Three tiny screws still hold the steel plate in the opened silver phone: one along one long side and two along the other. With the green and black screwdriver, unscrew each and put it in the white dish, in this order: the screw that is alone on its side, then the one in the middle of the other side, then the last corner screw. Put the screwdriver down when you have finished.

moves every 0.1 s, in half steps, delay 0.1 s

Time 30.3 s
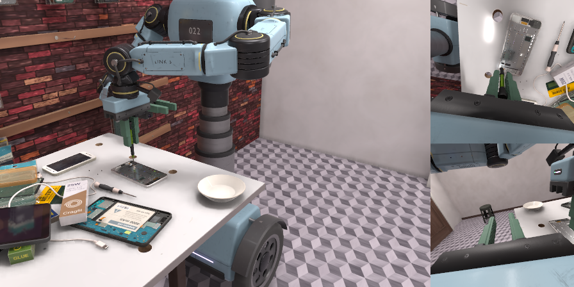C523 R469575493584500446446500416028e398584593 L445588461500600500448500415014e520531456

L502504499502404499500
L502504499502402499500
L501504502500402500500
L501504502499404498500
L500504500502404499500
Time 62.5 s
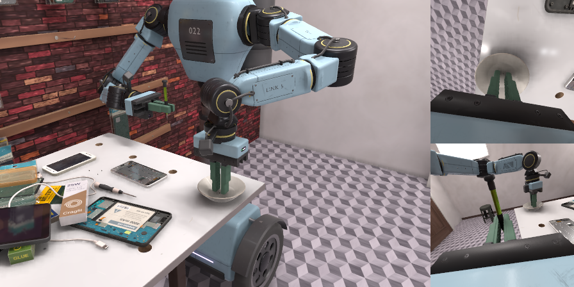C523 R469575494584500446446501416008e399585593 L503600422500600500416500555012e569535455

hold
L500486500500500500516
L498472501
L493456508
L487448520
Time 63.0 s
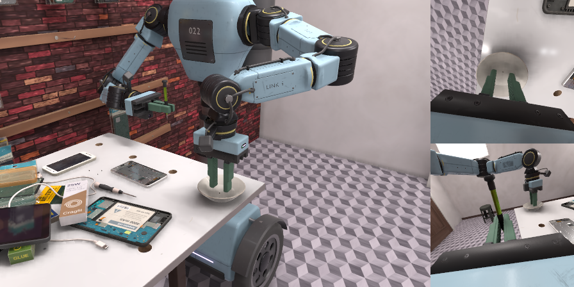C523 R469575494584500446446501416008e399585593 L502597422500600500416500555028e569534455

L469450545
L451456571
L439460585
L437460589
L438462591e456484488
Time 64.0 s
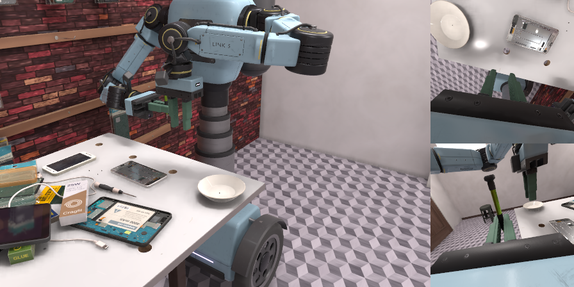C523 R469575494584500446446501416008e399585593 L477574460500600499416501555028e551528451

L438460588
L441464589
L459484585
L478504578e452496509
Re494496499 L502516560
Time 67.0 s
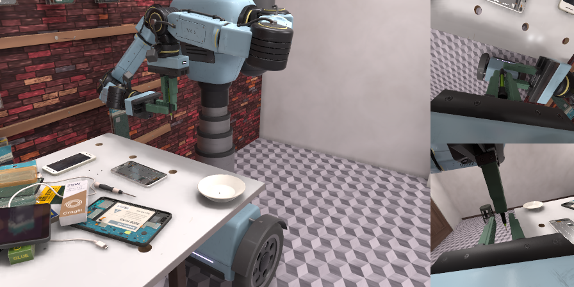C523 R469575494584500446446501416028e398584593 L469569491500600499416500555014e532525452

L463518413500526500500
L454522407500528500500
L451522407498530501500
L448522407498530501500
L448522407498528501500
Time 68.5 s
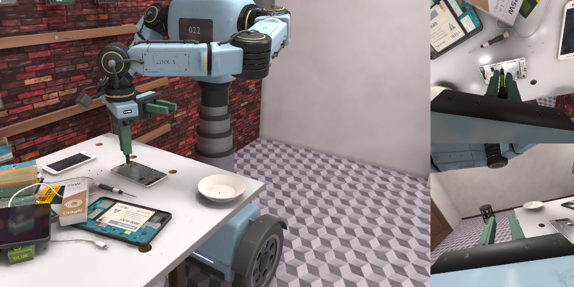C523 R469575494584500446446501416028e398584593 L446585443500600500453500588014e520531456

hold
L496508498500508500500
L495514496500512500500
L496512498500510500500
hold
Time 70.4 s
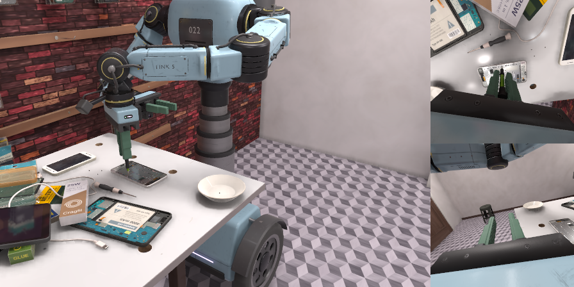C523 R469575494584500446446501416028e398584593 L446588443500600499441500581014e520533456

L502504499502402499500
L502504499502404499500
L501504502499402498500
L501504502499402498500
L501504502500404500500
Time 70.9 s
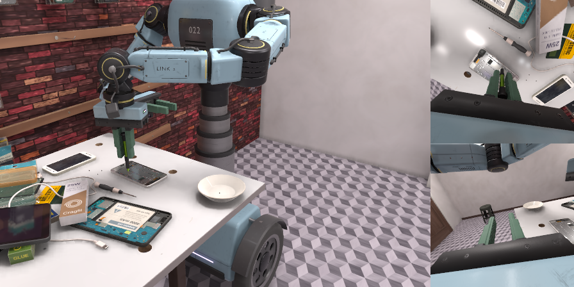C523 R469575494584500446446501416028e398584593 L446588442500600499400500506014e520535456

L501504502502402499500
L501504502502402499500
L501504502500402500500
L501504502500402500500
L501504502502402499500
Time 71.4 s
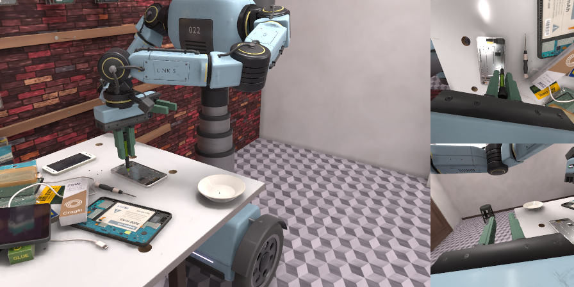C523 R469575494584500446446501416028e398584593 L446588443500600500433500426014e520538457

L501504502502402499500
L501504502500402500500
L500504503500404500500
L500504503502404499500
L498504501502402499500
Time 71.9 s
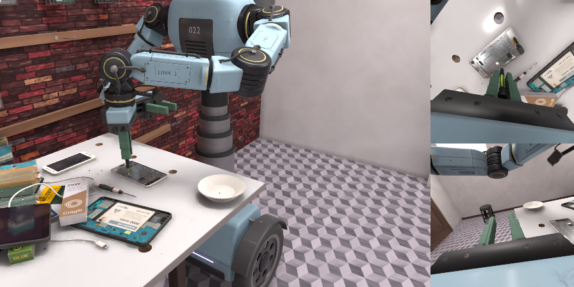C523 R469575494584500446446501416028e398584593 L446588443500600500515500401014e520541458

L498504501500402500500
L500504503500402500500
L498502501500402500500
L498504501502402499500
L498504501502404499500
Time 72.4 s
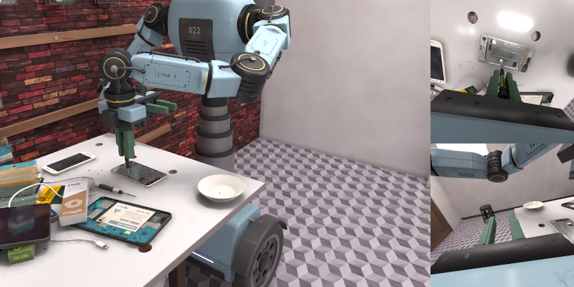C523 R469575494584500446446501416028e398584593 L446588443500600500587500450014e519545459

L500504500500404500500
L500504500500402500500
L500504500500400500500
L497504500500402500500
L497502500500402500500
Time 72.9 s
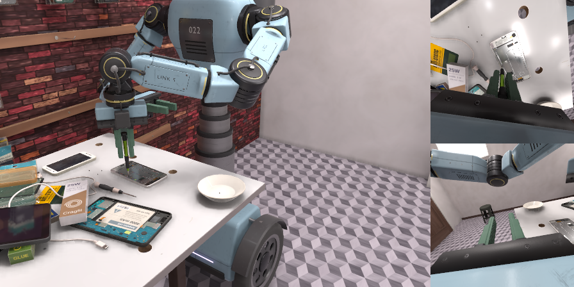C523 R469575494584500446446501416028e398584593 L446588443500600500593500536014e517549461

L499504498500404500500
L499504498500404500500
L499504498500404500500
L499504498500418500500
L500504500500454500500
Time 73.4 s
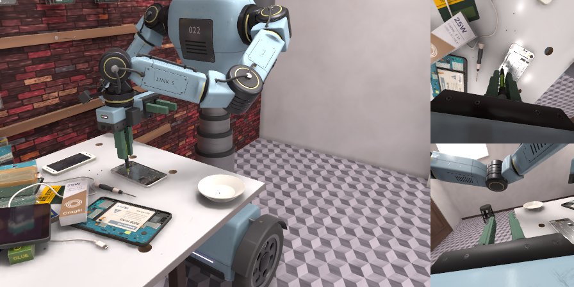C523 R469575494584500446446501416028e398584593 L445588443500600500531500595014e515554464

hold
hold
L502496499
L502492499502508499500
L500492500500546500500
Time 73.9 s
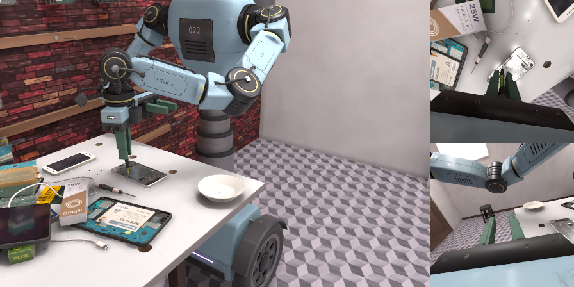C523 R469575494584500446446501416028e398584593 L445588443500600500511500599014e514555465

L498496501500590500500e514474482
L500498500500610500500e517464475
L502498499501614502500
L500500500501616502500
L502500499500616500500
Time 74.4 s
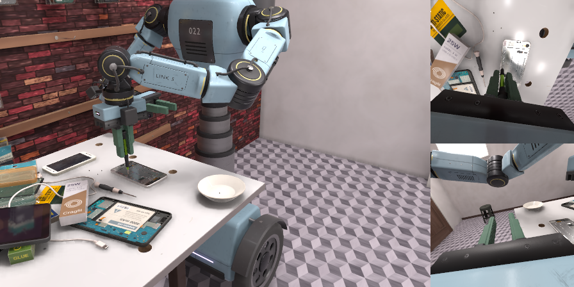C523 R469575493584500446446501416028e398584593 L445587443500600500577500564014e517549461

L500500500500616500500
L500500500500616500500e504480492
L500500500500616500500
L502498499501616502500
L502500499500616500500
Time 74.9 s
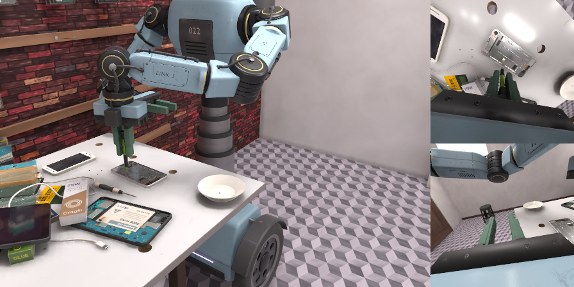C523 R469575494584500446446501416028e398584593 L446587443500600500593500464014e518544459

L502500499500616500500
L500500500500616500500
L500500500500616500500e504482495
L500500500500614500500
L500498500501616502500
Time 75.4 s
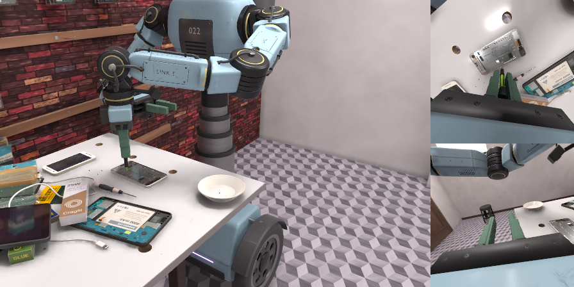C523 R469575494584500446446501416028e398584593 L446587443500600500512500401014e519541458

L500500500501616502500
L500500497500616500500
L502500499498616501500
L500500500501616502500
L500500500500614500500e502484496
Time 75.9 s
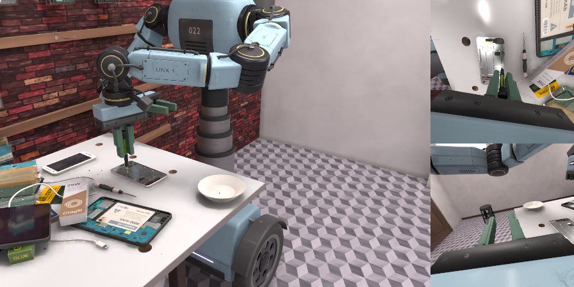C523 R469575494584500446446501416028e398584593 L446586442500600500418500442014e519539457

L498500501500616500500
L500502500498616501500
L502504499501616502500
L500502500501616502500
L498500501501608502500
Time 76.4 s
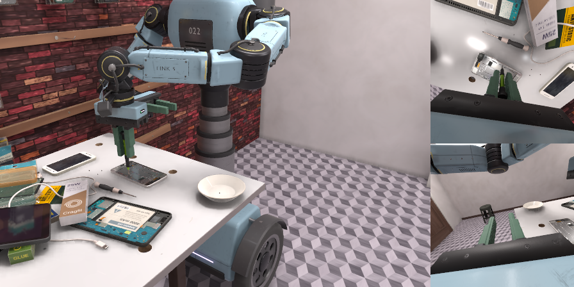C523 R469575494584500446446501416028e398584593 L446587442500600500410500544014e520536456

L498500501498568501500
hold
L500500500500504500500
hold
hold
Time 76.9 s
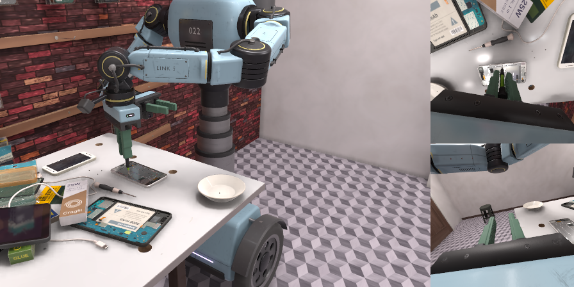C523 R469575494584500446446501416028e398584593 L446587442500600499443500582014e520536456

hold
L497500500
hold
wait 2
L502502499
L500504500
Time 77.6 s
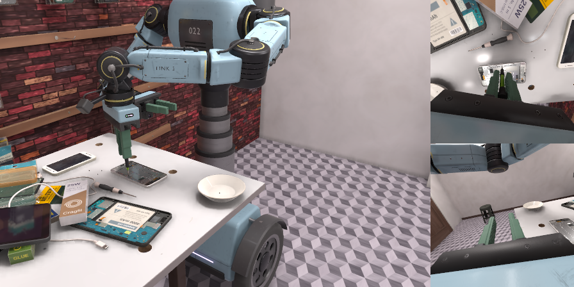C523 R469575494584500446446501416028e398584593 L445587442500600500444500583014e519536456

L500506500500478500500
L502506499500442500500
L503506500500416500500
L503506500502408499500
L503506500500406497500
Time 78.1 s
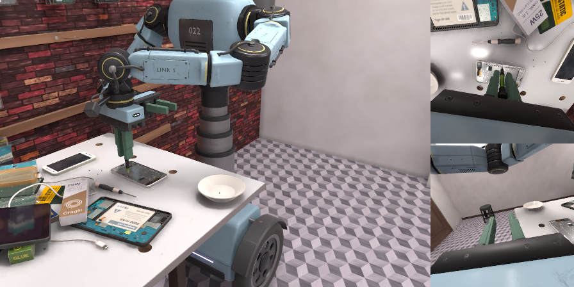C523 R469575494584500446446501416028e398584593 L446588442499600499418500557014e520537457

L503504500500406497500
L503504500500404500500
L504504502500404500500
L504504502500406500500
L503504500502408499500
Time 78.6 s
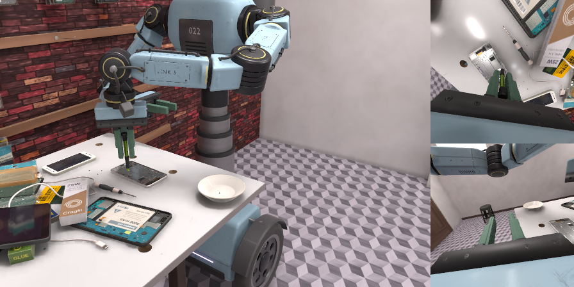C523 R469575494584500446446501416028e398584593 L446588442500600499403500474014e520540457

L501504502502406499500
L501504502502404499500
L502504503499404498500
L502504503499406498500
L501504502502406499500
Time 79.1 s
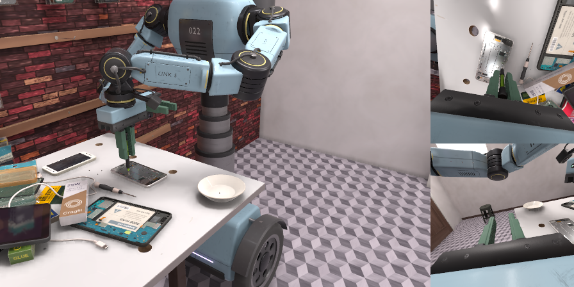C523 R469575494584500446446501416028e398584593 L447588443500600500457500410014e520543458

L501504502502406499500
L500504503500406500500
L500504503500406500500
L498504501502404499500
L498506501502406499500
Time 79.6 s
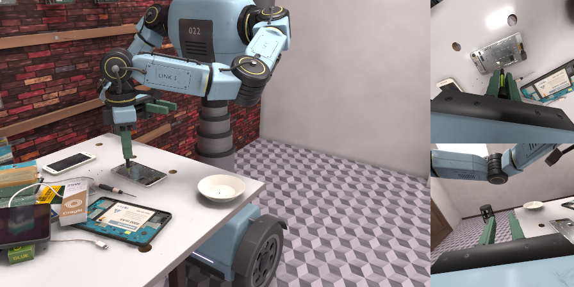C523 R469575494584500446446501416028e398584593 L447588443500600500541500409014e519547460

L498506501500406500500
L498504501500406500500
L498504501500404500500
L497504500500406500500
L497504500500406500500
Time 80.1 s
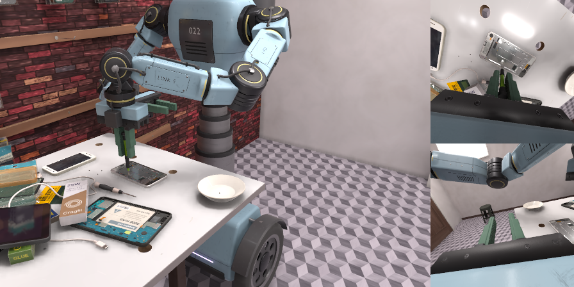C523 R469575494584500446446501416028e398584593 L446588444500600500596500472014e517551462

L497504500502406499500
L497506500500406500500
L499504498500404500500
L499504498500406500500
L498504497500406500500
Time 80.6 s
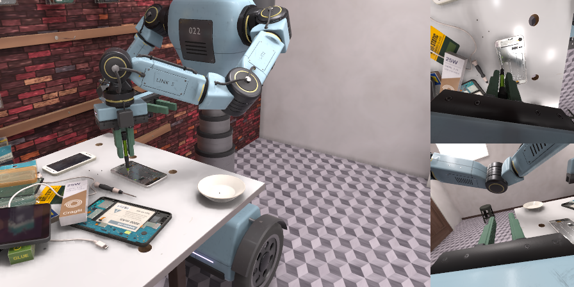C523 R469575494584500446446501416028e398584593 L446588443500600500584500555014e514555465

L499504498500406500500
L500504497500406500500
L500504497500420500500
L500504497500456500500
L500504500500484500500
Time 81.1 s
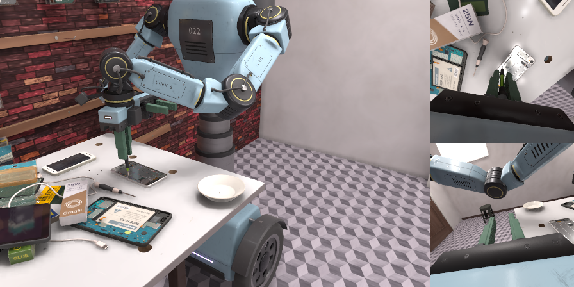C523 R469575494584500446446501416028e398584593 L445588443500600500517500599014e511560469

hold
L500504500
L500502500
L500496500
L500492500500518500500
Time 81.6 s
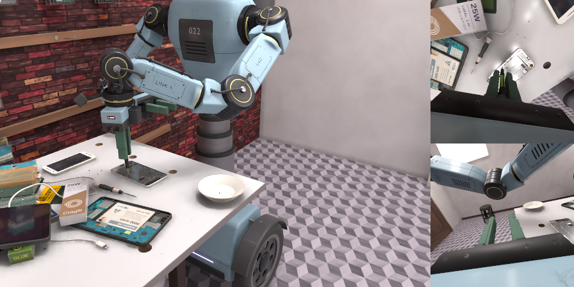C523 R469575494584500446446501416028e398584593 L445588443500600500509500600014e511560470

L500494500500562500500e513478480
L500498500500598500500e530452460
L502500499500612500500e535442457
L502500499501614502500
L500500500503614500500
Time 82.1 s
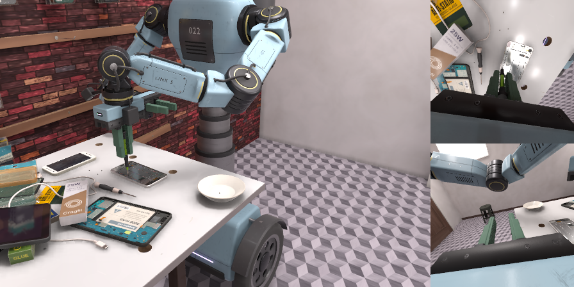C523 R469575494584500446446501416028e398584593 L445587443500600499565501576014e515552463

L500500500501614502500
L500498500500614500500e507480490
L502500499500614500500
L499500498500614500500
L500500500500614500500
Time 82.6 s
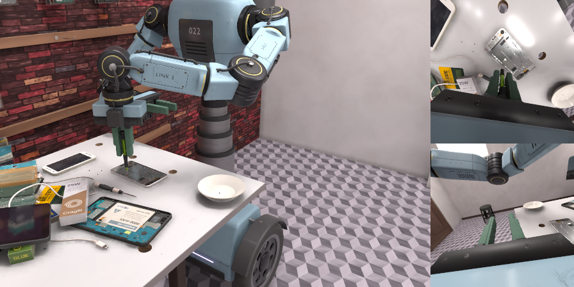C523 R469575494584500446446501416028e398584593 L445587443500600500598500481014e517546460

L500498500500616500500
L502500499500614500500
L502500499501612502500e507482492
L502500499501614502500
L500500500500614500500
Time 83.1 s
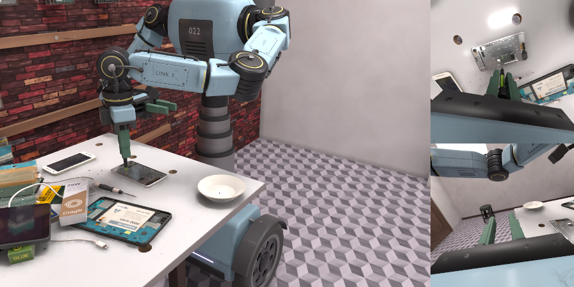C523 R469575494584500446446501416028e398584593 L446587442500600500532500405014e518543459

L500502500500614500500
L499498498500614500500
L500500500500614500500
L500500500501614502500
L500500500500614503500e505484494
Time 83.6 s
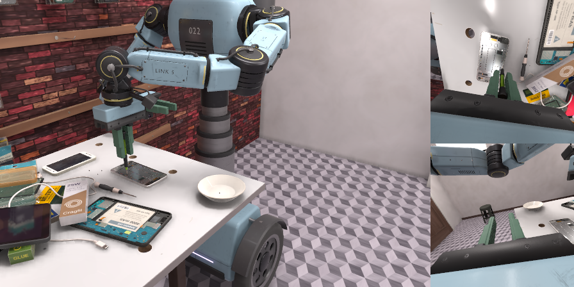C523 R469575494584500446446501416028e398584593 L446587442501600500433501426014e518540458

L500500500498614501500
L500500500500614500500
L500502500501614502500
L500502500501614502500
L502502499500616500500
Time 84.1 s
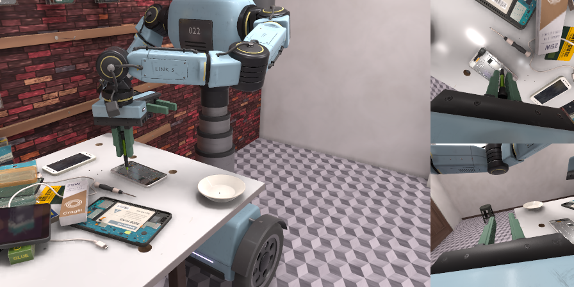C523 R469575494584500446446501416028e398584593 L445587442500600500402500522014e519537457

L500500500498596501500
L500500500500554500500
L500500500500516500500
hold
hold
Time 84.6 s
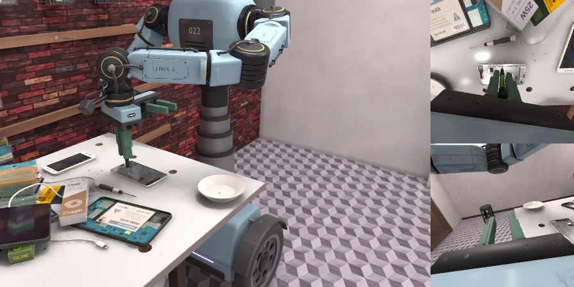C523 R469575494584500446446501416028e398584593 L446587442500600500437500578014e519536457

hold
L497500500
hold
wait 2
L502500499
hold
